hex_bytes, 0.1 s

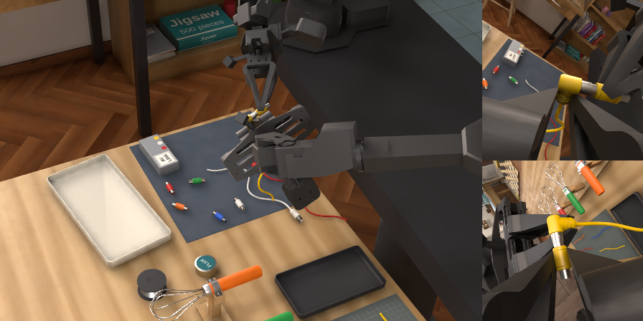R 60 809 1021, 7 54 -84, 13 83 55, 10. L 45 838 995, -21 46 86, 81 -41 42, 11. Camera 1876, 2 67 74, 100 -3 0

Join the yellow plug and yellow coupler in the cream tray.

8108037FC7FC80B7FBFF78058198087E6805809EA0
